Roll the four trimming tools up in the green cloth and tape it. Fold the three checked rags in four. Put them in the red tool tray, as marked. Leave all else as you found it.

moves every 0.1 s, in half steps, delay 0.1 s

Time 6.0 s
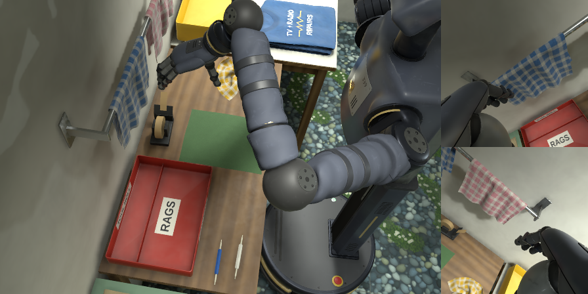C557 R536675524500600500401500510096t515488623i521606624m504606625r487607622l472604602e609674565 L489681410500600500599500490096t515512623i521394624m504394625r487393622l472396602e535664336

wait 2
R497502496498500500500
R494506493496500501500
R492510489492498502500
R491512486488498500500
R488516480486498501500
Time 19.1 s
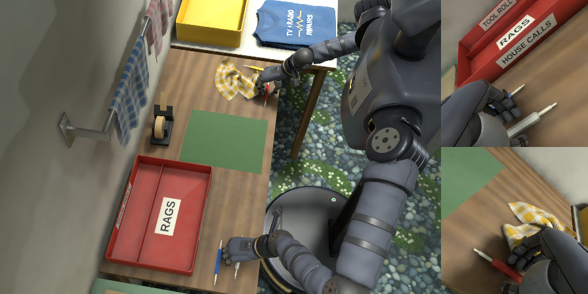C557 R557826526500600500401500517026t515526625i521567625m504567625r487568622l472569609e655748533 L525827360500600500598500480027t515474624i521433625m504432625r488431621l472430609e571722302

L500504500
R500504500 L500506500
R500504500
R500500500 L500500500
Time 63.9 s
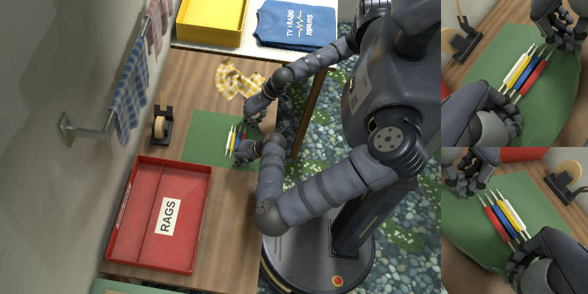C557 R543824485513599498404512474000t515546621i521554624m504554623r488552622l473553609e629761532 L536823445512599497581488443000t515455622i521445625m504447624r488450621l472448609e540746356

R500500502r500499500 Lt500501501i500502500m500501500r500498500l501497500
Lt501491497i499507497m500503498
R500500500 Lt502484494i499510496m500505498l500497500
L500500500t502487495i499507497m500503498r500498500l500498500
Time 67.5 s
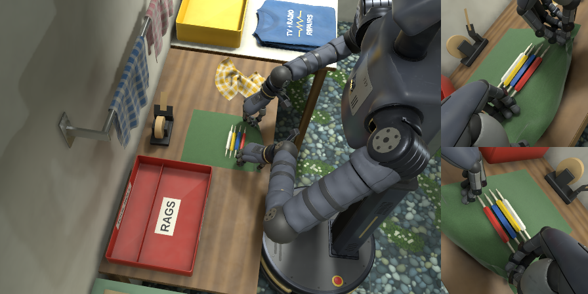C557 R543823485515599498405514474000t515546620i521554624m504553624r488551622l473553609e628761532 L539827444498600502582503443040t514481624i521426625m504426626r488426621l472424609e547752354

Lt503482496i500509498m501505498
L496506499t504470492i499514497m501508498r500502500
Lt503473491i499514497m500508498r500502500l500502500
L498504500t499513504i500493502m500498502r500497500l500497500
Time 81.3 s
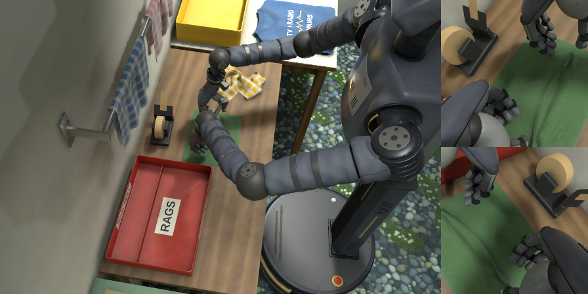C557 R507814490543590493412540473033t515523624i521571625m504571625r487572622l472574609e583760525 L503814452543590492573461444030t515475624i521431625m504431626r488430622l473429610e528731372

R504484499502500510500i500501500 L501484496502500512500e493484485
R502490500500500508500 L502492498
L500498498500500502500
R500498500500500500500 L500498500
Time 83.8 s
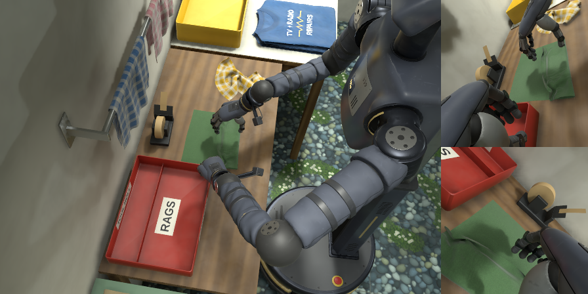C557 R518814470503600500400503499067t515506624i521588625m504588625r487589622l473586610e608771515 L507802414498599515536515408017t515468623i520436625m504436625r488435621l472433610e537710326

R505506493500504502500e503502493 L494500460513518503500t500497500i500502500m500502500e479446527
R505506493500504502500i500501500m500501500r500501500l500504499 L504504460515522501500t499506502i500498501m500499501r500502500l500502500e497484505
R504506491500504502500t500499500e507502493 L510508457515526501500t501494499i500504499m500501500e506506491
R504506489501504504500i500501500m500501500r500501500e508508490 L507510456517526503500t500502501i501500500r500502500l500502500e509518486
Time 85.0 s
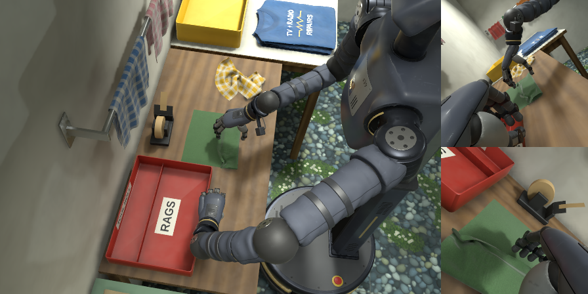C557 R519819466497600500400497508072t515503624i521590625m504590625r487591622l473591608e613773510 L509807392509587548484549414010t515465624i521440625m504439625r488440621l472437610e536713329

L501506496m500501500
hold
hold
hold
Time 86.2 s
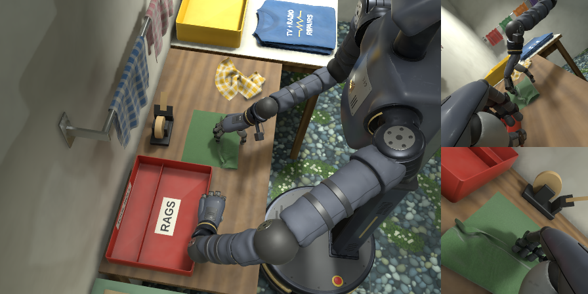C557 R519826466496600501400496508072t515503624i521590625m504590625r487591622l473591608e614774508 L509808392510587549482550415011t515466624i521440625m504440625r488440621l472437610e536715329

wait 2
Rt500501500i500499500m500499500r500499500l499500500
R502500500t500503500i500497500m500497500r500497500l500498501
Rt500506500m500499500l500499500
R504500499t500504500i500497500m500497500r500497500l500498500
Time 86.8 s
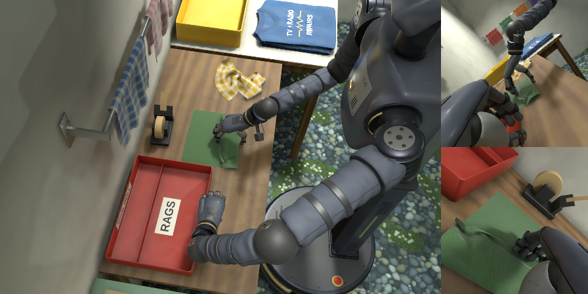C557 R520826466496600501400496509068t515505624i521588625m504588625r487589622l472589609e614774508 L509808392510587549482550415011t515466624i521440625m504440625r488440621l472437610e536715329

R504500501t500505500m500498500r500498500
R504500501t500508500i500495500m500497500r500494500l500495500
Rt500510500i500495500m500497500r500493500l500495500
R504500499t500508500i500495500m500496500r500494500l500495500
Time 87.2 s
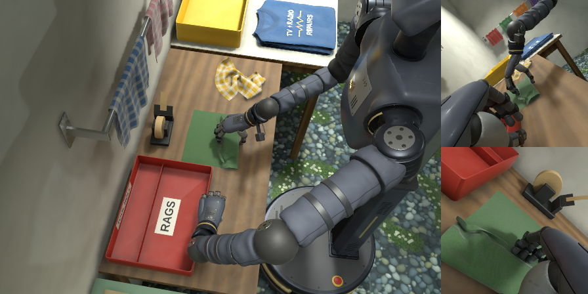C557 R520826466496600501400496509057t515513624i521584625m504586625r487584622l473585609e615774508 L509808392510587549482550415011t515466624i521440625m504440625r488440621l472437610e536715329

Rt500507500i500495500m500495500r500495500l500496500
R504500499r500496500l500496500
R504502499i500493500m500497500r500497500
R504502501t500507499m500497500r500497500l500497500
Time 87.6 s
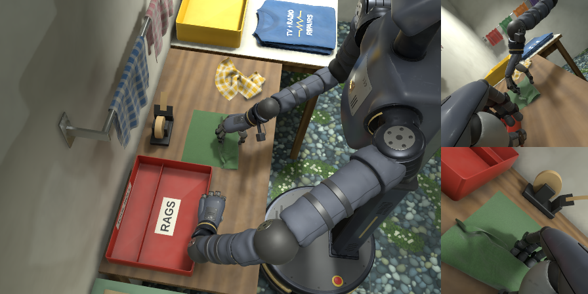C557 R521826466496600501400496509052t515516624i521583625m504582625r487578622l473580609e615774508 L509808392510587549482550415011t515466624i521440625m504440625r488440621l472437610e536715329

R504502501m500497500
R504504501
R504506501m500497500r500498500l500499500
R506506501
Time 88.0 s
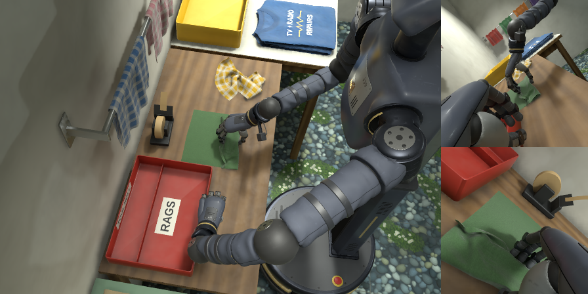C557 R521826466496600501400496508050t515517624i521581626m504581625r487577622l472577609e616774509 L509808392510587549482550415011t515466624i521440625m504440625r488440621l472437610e536715329

hold
R502500500t501505499i500495499m500496499r500496500l500497500 L500498502
R502498500t501505499i500495499
R504498499m500497500l500497500
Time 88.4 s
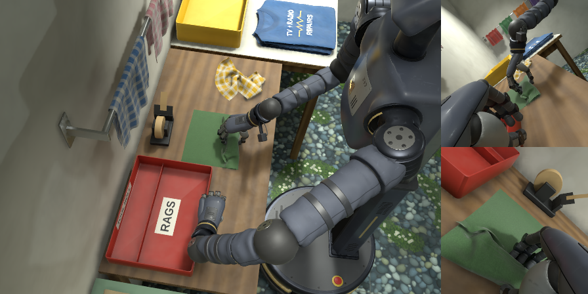C557 R522827466496600501400496509040t515522623i521577625m504577625r487574622l472576609e616774509 L509808392510587549482550415011t515466624i521440625m504440625r488440621l472437610e536715329

Rt500505500i500495500m500498500r500498500
R504502499t500505500r500498500l500498500
R504502501t500506500m500498500
Ri499495499m500498500r500497499l500498500
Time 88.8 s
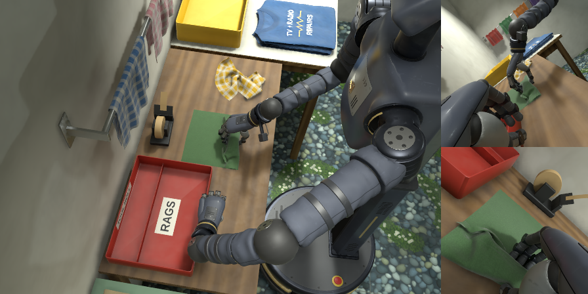C557 R523826466496600501400496509038t515522624i521575625m504575625r487572622l472573609e617774509 L509808392510587549482550415011t515466624i521440625m504440625r488440621l472437610e536715329

hold
R502504500m500497500r500497500
Rl500499500
Ri500495500
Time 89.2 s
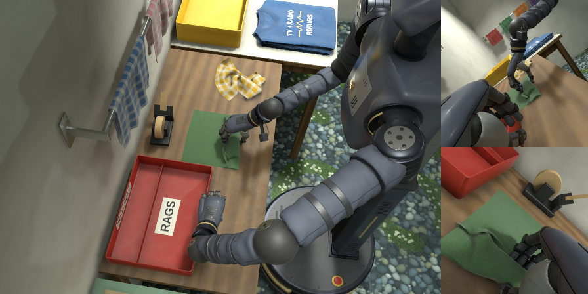C557 R523826466496600501400496508037t515522624i521575625m504574625r487571622l472571609e617774509 L509808392510587549482550415011t515466624i521440625m504440625r488440621l472437610e536715329

hold
hold
Ri500495499r500497499l500499500
R502504502500500498500m500497499
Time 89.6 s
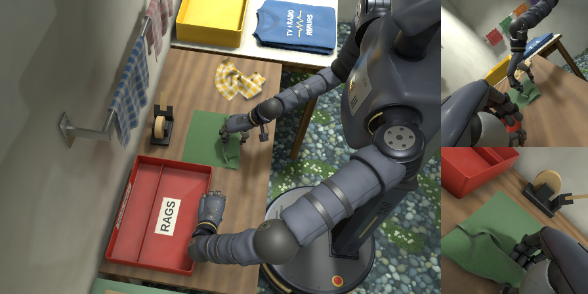C557 R523826466496600501400496508037t515522624i521574626m504574625r487570622l472571609e617774509 L509808392510587549482550415011t515466624i521440625m504440625r488440621l472437610e536715329

R502502500499500496500
R502502500498500492500t500507499
R500500500497500486500i500495500
R500496500498500482500
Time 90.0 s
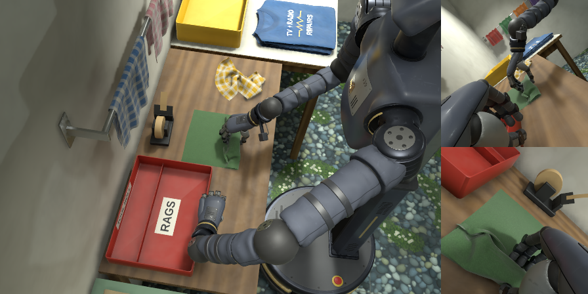C557 R523826466499600500400499508036t515522624i521574625m504573625r487569621l472570609e615774509 L509808392510587549482550415011t515466624i521440625m504440625r488440621l472437610e536715329

R500494500498500480500
R500492500498500478500t500507499i500495499l500499500
R500492500497500476500t500506499i500495499m500498500r500498500l500498500
R500492500499500476500t500506499i500495499m500497500
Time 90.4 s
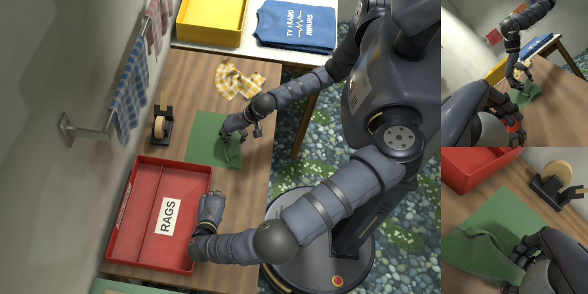C557 R524824466514599498401514508028t515527624i521570625m504571624r487567621l472569609e609774508 L509808392510587549482550415011t515466624i521440625m504440625r488440621l472437610e536715329

R500494500499500476500t500503499r500498500l500498500
R500494500498500478500t500501500i500499500r500498500
R500494500498500478500t500498501l500498500
R500494500498500478500t500497501i500501501
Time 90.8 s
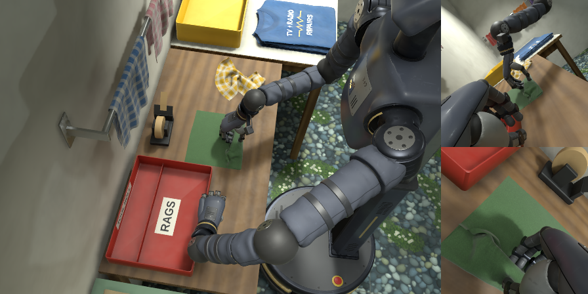C557 R524823466529596497405529508021t515531623i521566624m504568625r487565621l472567609e603774507 L509808392510587549482550415011t515466624i521440625m504440625r488440621l472437610e536715329

R500496500497500476500r500499500
R500496500497500476500r500498500l501499500
R502496498500500478500t500495501i500503500m500502501r500506500l501507500
R502496500500500478500
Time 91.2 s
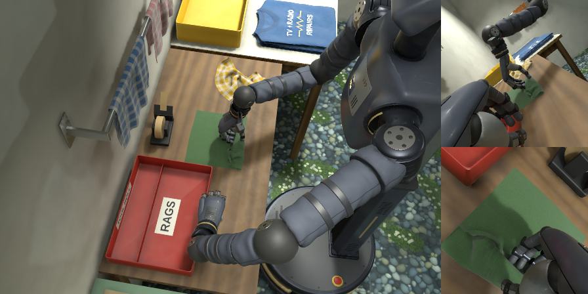C557 R525822466545589496411545508024t515529624i521567625m504568624r487563621l472566609e596773504 L509808392510587549482550415011t515466624i521440625m504440625r488440621l472437610e536715329

R500498500499500486500t500496500
L500500500
hold
hold
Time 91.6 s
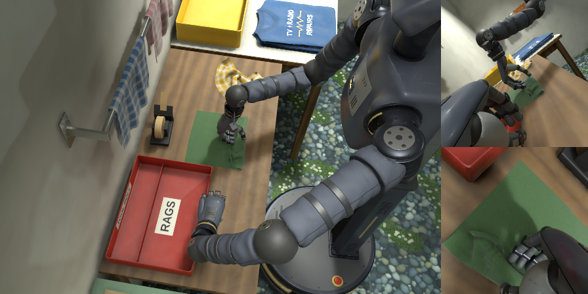C557 R526821466554584495416554507031t515524624i521570625m504570625r487570621l473573609e592772503 L509808392510587549482550415011t515466624i521440625m504440625r488440621l472437610e536715329

hold
hold
R500498500500500502500t500499500m501502500r500501500
R502498500501500506500t500497500i500503500m501504500r500503500l500503500
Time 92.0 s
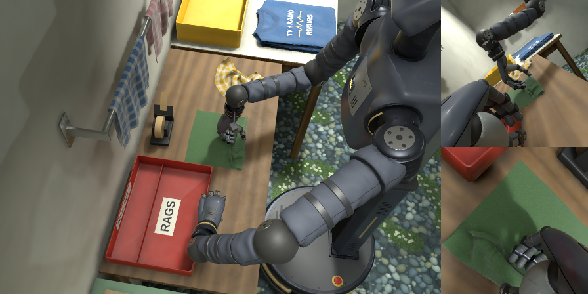C557 R526821466554584495416554507031t515524624i521570625m504570625r487570621l473573609e592772503 L509808392510587549482550415011t515466624i521440625m504440625r488440621l472437610e536715329

R502496500500500512500m500503500
R504496501501500516500t500496500i500504500m500504500r500504500l500504500
R506496499502500522500t500496500i500503500r500504500l500503500
R506496499503500524500t500496500i500504500m500503500r500504500l500504500
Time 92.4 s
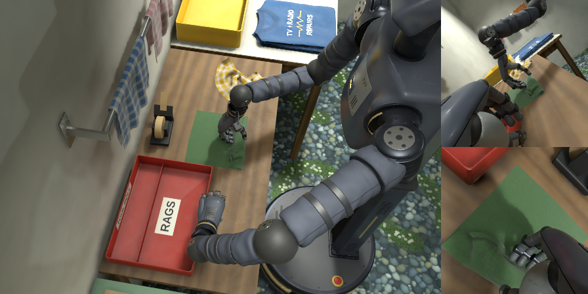C557 R526821466547588496412548508038t515521624i521573625m504574625r487573621l473576609e595773504 L509808392510587549482550415011t515466624i521440625m504440625r488440621l472437610e536715329

R506498501501500526500t500496500m500503500r501503500l500503500
R504500501501500526500
R508502500503500526500r500501500
R510502498503500524500i500501500r500501500l500501500
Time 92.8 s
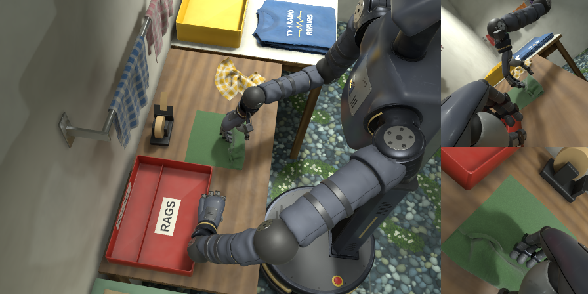C557 R526821466530595497405530508046t515516624i521577625m504578625r488577621l473580609e604774507 L509808392510587549482550415011t515466624i521440625m504440625r488440621l472437610e536715329

R510504500501500524500
R510506500501500526500
R512508500501500526500
R512510500503500524500
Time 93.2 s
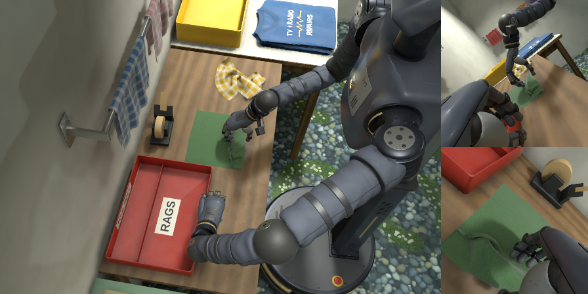C557 R527822466512599499401512509047t515516624i521578625m504578625r488578621l473580609e613774509 L509808392510587549482550415011t515466624i521440625m504440625r488440621l472437610e536715329

R508512500502500522500
R504514499502500518500
R502516500
R500514500
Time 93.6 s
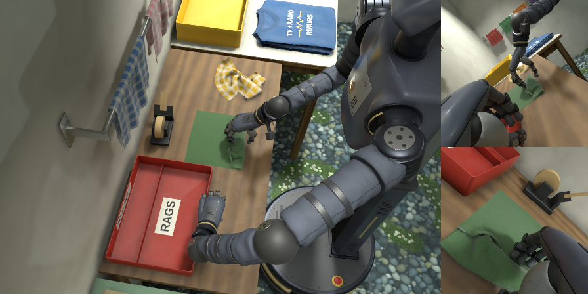C557 R529824466495600501400495508047t515516624i521578625m504578625r488578621l473581609e622773510 L509808392510587549482550415011t515466624i521440625m504440625r488440621l472437610e536715329

R500512500
R500508500
R500504500
hold
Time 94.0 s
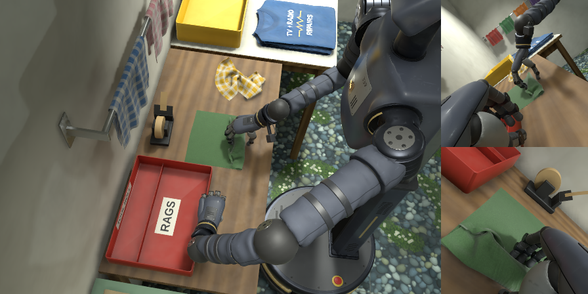C557 R528826466495600500400495509047t515516624i521578625m504578625r488578621l473581609e622773509 L509808392510587549482550415011t515466624i521440625m504440625r488440621l472437610e536715329

hold
hold
Rt500502500i500499500r500494500l500494500
R502500500t500506500i500497500m500498500
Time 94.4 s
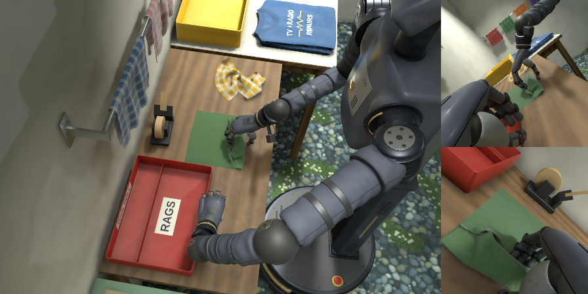C557 R528827466495600500400495509047t515516624i521578625m504578625r488578621l473581609e622773509 L509808392510587549482550415011t515466624i521440625m504440625r488440621l472437610e536715329

Rt501511499i500495499m500497499
Rt501512498i500494499m500496499r500498500l500498500
Rt501510498i500494499m500496499r500497500l500497500
hold
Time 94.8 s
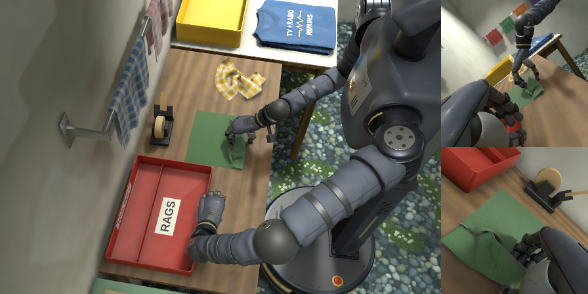C557 R529827465495600500400495509039t515522624i521576625m504576625r488573621l473575609e622773509 L509808392510587549482550415011t515466624i521440625m504440625r488440621l472437610e536715329

hold
R502506502t500504500i500496500m500498500r500498500
Rt500503500r500498500l500499500
hold
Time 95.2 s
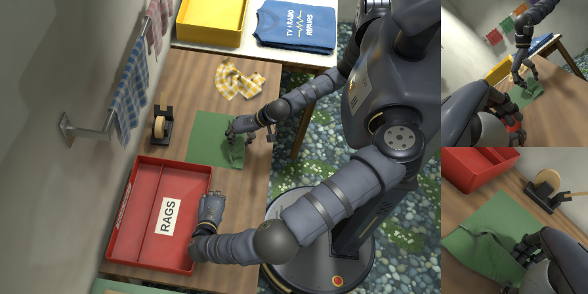C557 R528826465494600500401494508036t516524623i521575625m504575625r488571621l473572609e622773509 L509808392510587549482550415011t515466624i521440625m504440625r488440621l472437610e536715329

Ri500496500m500498500r500497500l500499500
hold
R504506501i500495500m500498500l500499500
Rt500505500
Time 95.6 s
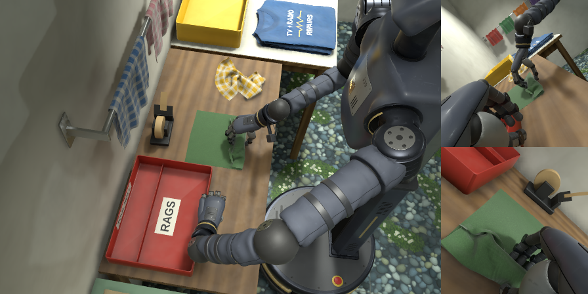C557 R528826465494600500401494508037t516522624i521574625m504574625r488571622l472571609e622773509 L509808392510587549482550415011t515466624i521440625m504440625r488440621l472437610e536715329

hold
R504508501t500506499i500495499m500497500r500498500l500499500
Rt500507499r500497500
Rl500499500
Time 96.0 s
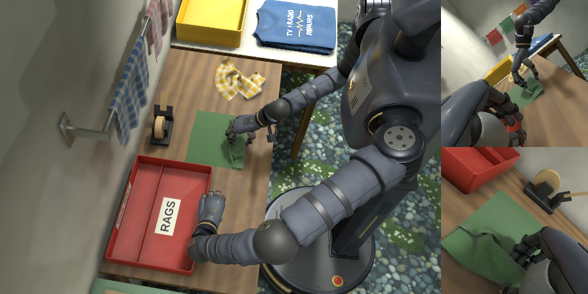C557 R529826465494600500401494508037t516522624i521574625m504574625r488570622l472570609e623773509 L509808392510587549482550415011t515466624i521440625m504440625r488440621l472437610e536715329

hold
hold
hold
R506510501
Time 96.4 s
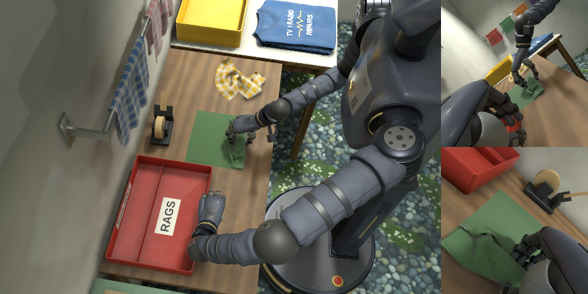C557 R529826465494600500401494508036t516522624i521573625m504573625r487569622l472569609e623773509 L509808392510587549482550415011t515466624i521440625m504440625r488440621l472437610e536715329

hold
hold
hold
hold
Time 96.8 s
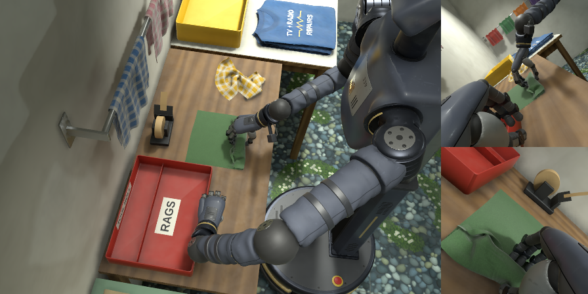C557 R529826465494600500401494508036t516522624i521574625m504573625r487569622l472569609e623773509 L509808392510587549482550415011t515466624i521440625m504440625r488440621l472437610e536715329

hold
hold
hold
hold
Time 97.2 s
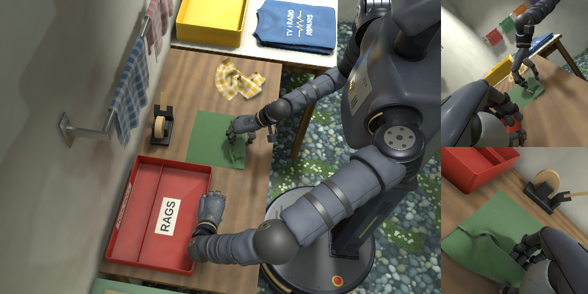C557 R529826465494600500401494508036t516522624i521574625m504573625r487569622l472569609e623773509 L509808392510587549482550415011t515466624i521440625m504440625r488440621l472437610e536715329

hold
hold
hold
hold
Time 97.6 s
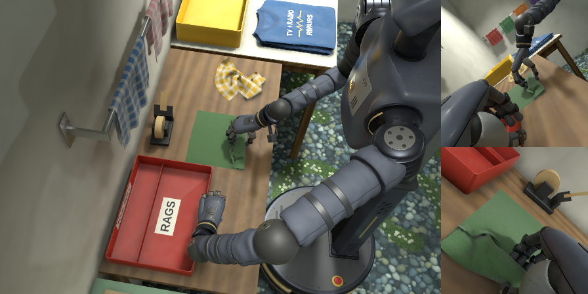C557 R529826465494600500401494508036t516522624i521574625m504573625r487569622l472569609e623773509 L509808392510587549482550415011t515466624i521440625m504440625r488440621l472437610e536715329

hold
hold
hold
hold
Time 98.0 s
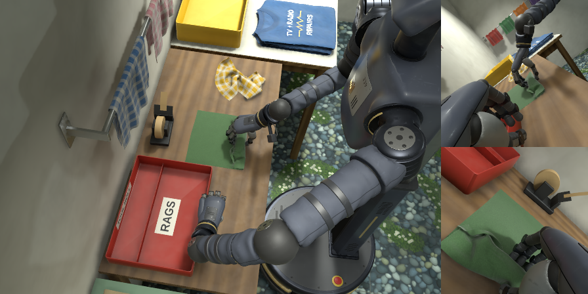C557 R529826465494600500401494508036t516522624i521574625m504573625r487569622l472569609e623773509 L509808392510587549482550415011t515466624i521440625m504440625r488440621l472437610e536715329

hold
hold
hold
hold
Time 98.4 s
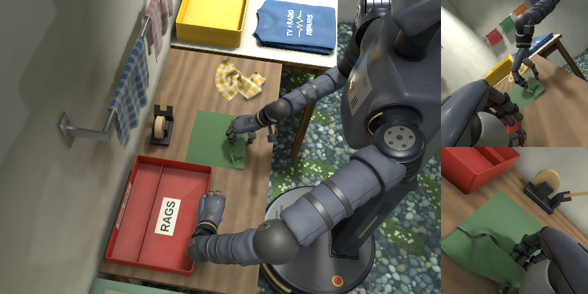C557 R529826465494600500401494508036t516522624i521574625m504573625r487569622l472569609e623773509 L509808392510587549482550415011t515466624i521440625m504440625r488440621l472437610e536715329

hold
hold
hold
hold
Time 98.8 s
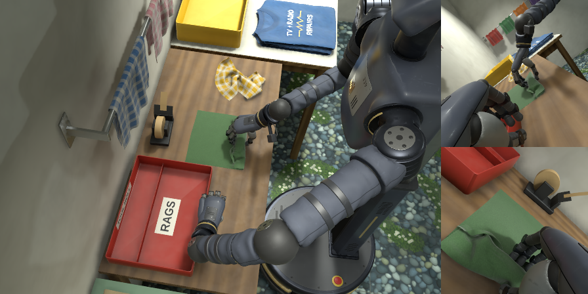C557 R529826465494600500401494508036t516522624i521574625m504573625r487569622l472569609e623773509 L509808392510587549482550415011t515466624i521440625m504440625r488440621l472437610e536715329

hold
hold
hold
hold
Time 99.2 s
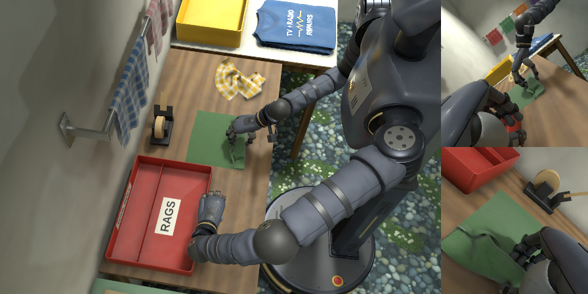C557 R529826465494600500401494508036t516522624i521574625m504573625r487569622l472569609e623773509 L509808392510587549482550415011t515466624i521440625m504440625r488440621l472437610e536715329

hold
hold
hold
hold
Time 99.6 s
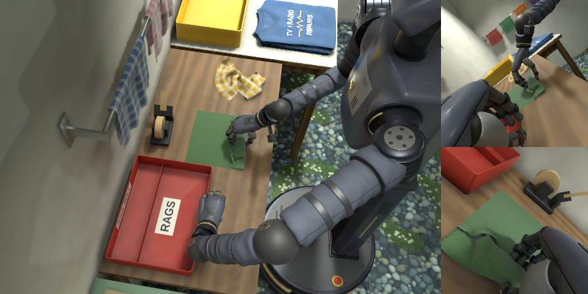C557 R529826465494600500401494508036t516522624i521574625m504573625r487569622l472569609e623773509 L509808392510587549482550415011t515466624i521440625m504440625r488440621l472437610e536715329

hold
hold
hold
hold
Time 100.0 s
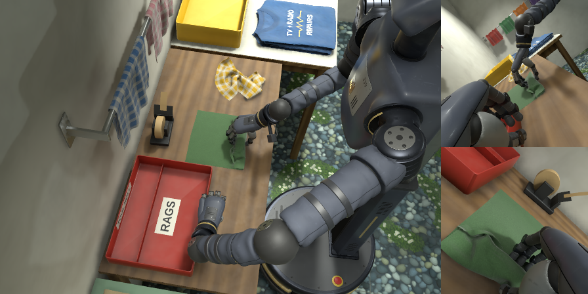C557 R529826465494600500401494508036t516522624i521574625m504573625r487569622l472569609e623773509 L509808392510587549482550415011t515466624i521440625m504440625r488440621l472437610e536715329

hold
hold
hold
hold
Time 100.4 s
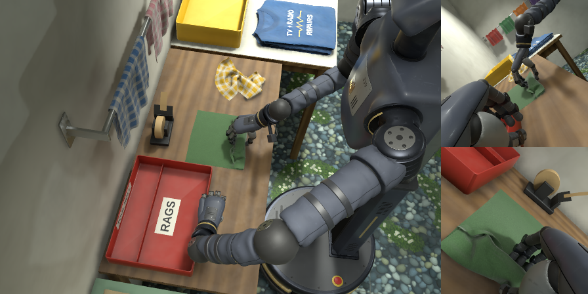C557 R529826465494600500401494508036t516522624i521574625m504573625r487569622l472569609e623773509 L509808392510587549482550415011t515466624i521440625m504440625r488440621l472437610e536715329

hold
hold
hold
hold
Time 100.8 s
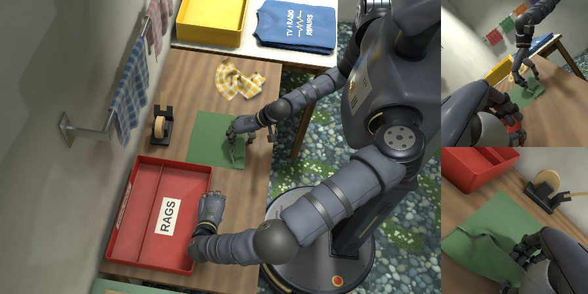C557 R529826465494600500401494508036t516522624i521574625m504573625r487569622l472569609e623773509 L509808392510587549482550415011t515466624i521440625m504440625r488440621l472437610e536715329

hold
hold
hold
hold
